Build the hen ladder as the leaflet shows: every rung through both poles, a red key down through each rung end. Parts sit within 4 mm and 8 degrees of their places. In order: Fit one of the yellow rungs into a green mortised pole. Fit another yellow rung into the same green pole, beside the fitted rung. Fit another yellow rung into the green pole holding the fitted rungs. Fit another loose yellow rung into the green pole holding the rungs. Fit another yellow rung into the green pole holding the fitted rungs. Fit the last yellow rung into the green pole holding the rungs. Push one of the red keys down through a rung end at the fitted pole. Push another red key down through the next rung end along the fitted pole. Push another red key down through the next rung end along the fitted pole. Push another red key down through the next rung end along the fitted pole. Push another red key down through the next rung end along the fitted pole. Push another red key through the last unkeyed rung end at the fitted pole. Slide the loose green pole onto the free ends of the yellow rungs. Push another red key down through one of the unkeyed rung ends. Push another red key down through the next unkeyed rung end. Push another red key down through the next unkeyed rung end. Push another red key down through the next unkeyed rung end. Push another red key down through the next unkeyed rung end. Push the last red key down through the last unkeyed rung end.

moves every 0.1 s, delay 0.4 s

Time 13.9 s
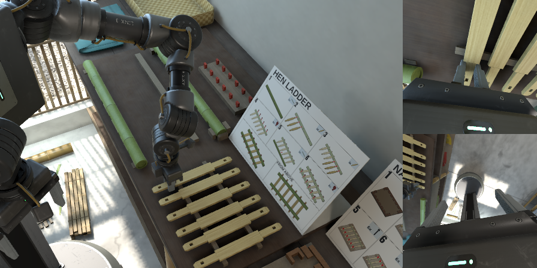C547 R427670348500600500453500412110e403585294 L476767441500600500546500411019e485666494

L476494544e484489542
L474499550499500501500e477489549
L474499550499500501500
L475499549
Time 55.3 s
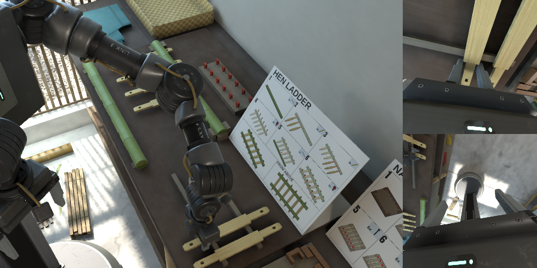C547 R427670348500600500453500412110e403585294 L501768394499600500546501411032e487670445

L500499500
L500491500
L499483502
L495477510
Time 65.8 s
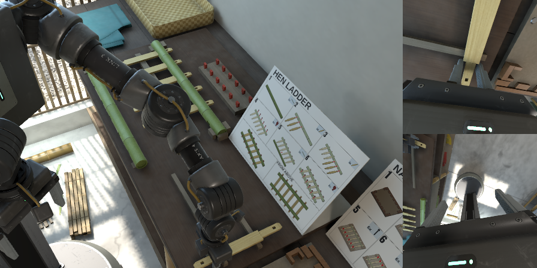C547 R427670348500600500453500412110e403585294 L509768381500600500546500411019e480669425

L495477511500499501500
L489477522
L482484535499500501500
L476492546499501502500e516498560
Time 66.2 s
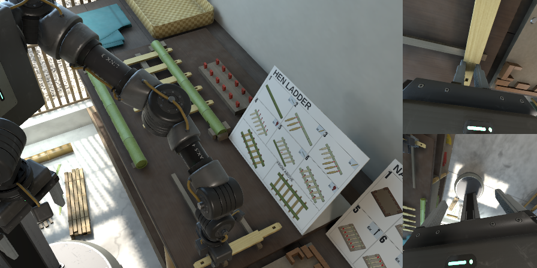C547 R427670348500600500453500412110e403585294 L509766380500600500546500411019e482668427

L474498551e513494558
L473498551500500502500e509493555
L472499551500500502500e504497555
L472499550499500502500
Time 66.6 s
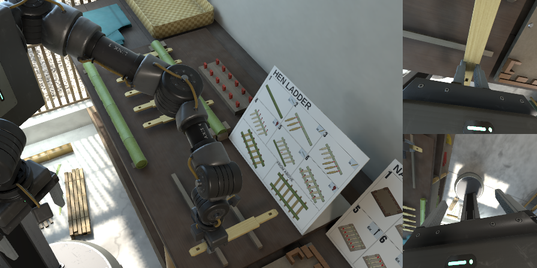C547 R427670348500600500453500412110e403585294 L503758391499600500546500411019e489666448

L472500551499500502500
L473499551500500502500
L474499551500500502500
L473499550500500502500
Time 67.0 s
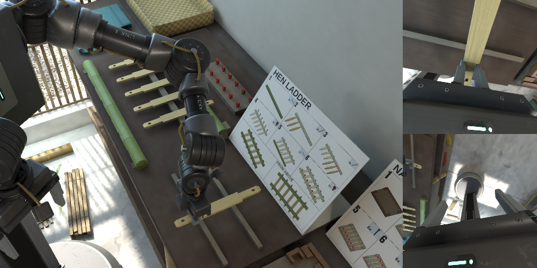C547 R427670348500600500453500412110e403585294 L494757409498600499546500411019e491664465

L473499550499500502500
L473498550
L473498551
L473498550500500502500
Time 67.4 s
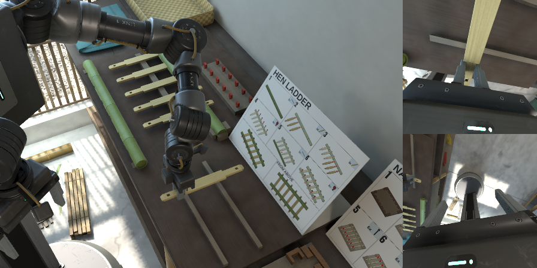C547 R427670349500600500453500412110e403585294 L481757432495600498546500411019e487664492

L473499550499500502500
L473499550499500502500
L474501549
L476504545500500501500
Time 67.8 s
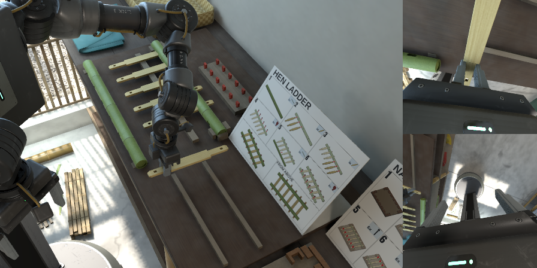C547 R427670348500600500453500412110e403585294 L470756452494600497546500411019e479660512

L483511533
L490516519
L496513508500500500500
hold
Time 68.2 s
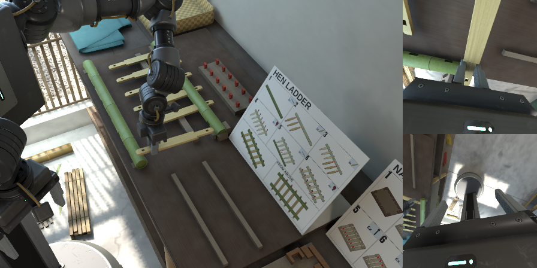C547 R427670349500600500453500412110e403585294 L459756473491600496546500411019e466654530

hold
hold
hold
hold
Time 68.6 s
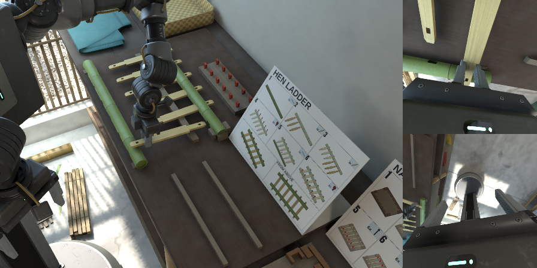C547 R427670349500600500453500412110e403585294 L455761480491599495546500411019e463654533

L504501502
L508503504500500499500
L511504506501500498500
L511505506501500498500
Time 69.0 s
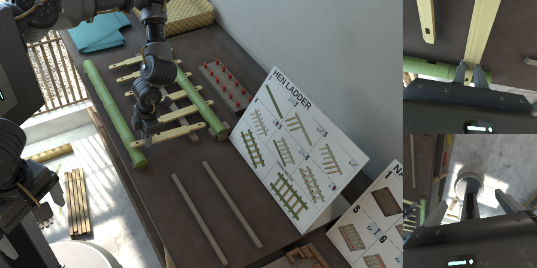C547 R427670349500600500453500412110e403585294 L455761480491599495546500411019e463654533

L511506506501500497500
L510507505502500497500
L510509505502500496500
L512510506503500495500
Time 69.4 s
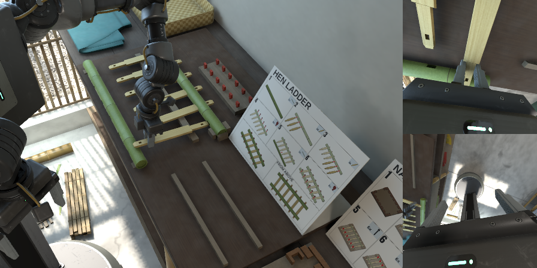C547 R427670348500600500453500412110e403585294 L458762482492600496546500411019e463654533

L516507508502500496500
L520504510
L522501511500500499500
L519500510
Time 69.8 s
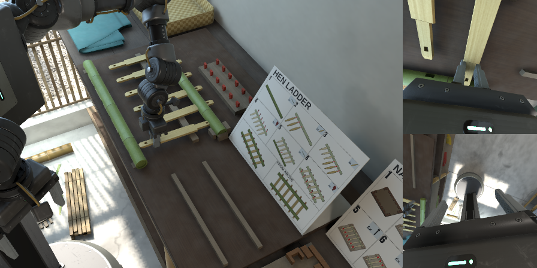C547 R427670348500600500453500412110e403585294 L463766484497600499546500411019e463655532

L512500506
L505500503501500499500
hold
hold
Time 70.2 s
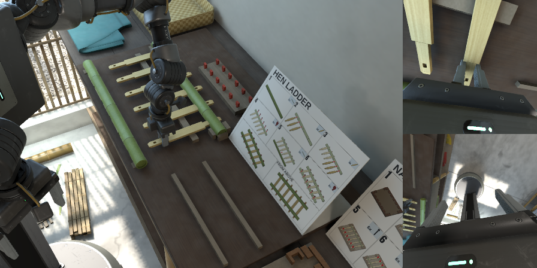C547 R427670348500600500453500412110e403585294 L471768488500600500546500411019e463654533

L500500500500500499513
hold
hold
hold
L500497499
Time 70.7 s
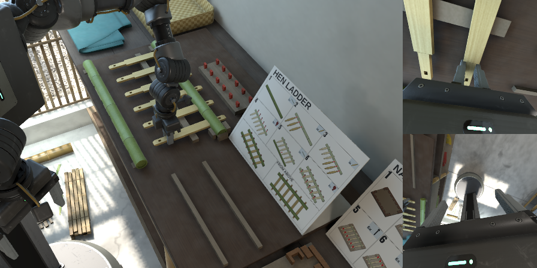C547 R427670348500600500453500412110e403585294 L473768489500600500546500411019e463654533

L500486499
L502474501500500500494
L514473509501500498500
L528479517502500496500
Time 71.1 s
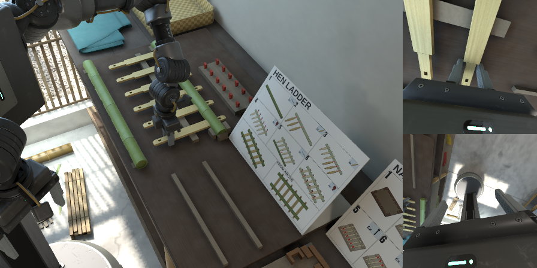C547 R427670349500600500453500412110e403585294 L473768489501600500546500411032e463654533

L540487524503500495500
L547492528504500493500
L551495531504500492500
L551496531504500492500
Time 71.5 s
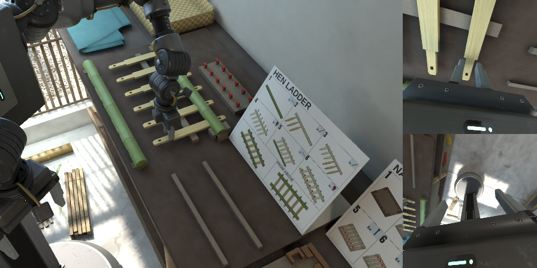C547 R427670348500600500453500412110e403585294 L476759491503600501546500411026e461648536

L551497530504500492500
L550498530504500492500
L550500530504500492500e509502492
L551501531504500492500
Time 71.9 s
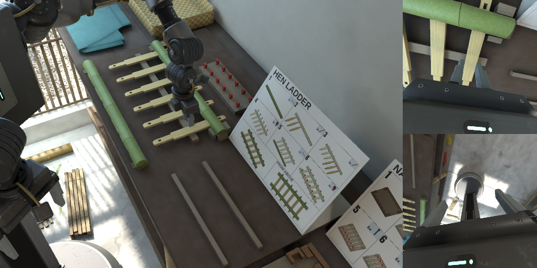C547 R427670349500600500453500412110e403585294 L495755503512599506546500411026e461645537

L552500531504500492500
L550501531504499492500
L550501530504499492500
L547501528504500492500
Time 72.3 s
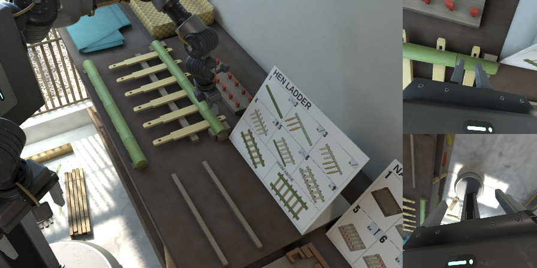C547 R427670349500600500453500412110e403585294 L516755516522597511546500411026e464646534

L539500523504500494500
L528499517503500495500
L515499508
L505500503
